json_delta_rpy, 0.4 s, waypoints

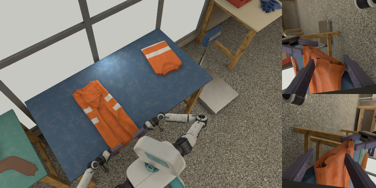R 356 -92 3, 5 86 -50, 7 50 86, 79. L 356 76 4, 9 -86 -50, -9 50 -86, 73. Base. Camera -85 249 1684, 38 -31 -87, -59 -80 3

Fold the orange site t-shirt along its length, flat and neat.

{"right": {"position": {"x": 0.4, "y": -2.3, "z": 10.3}, "rotation": {"roll": 0.0, "pitch": -0.2, "yaw": 0.0}, "grip": 0.52}, "left": {"position": {"x": 0.3, "y": 2.7, "z": 10.1}, "rotation": {"roll": 0.0, "pitch": 0.2, "yaw": 0.0}, "grip": 0.51}}
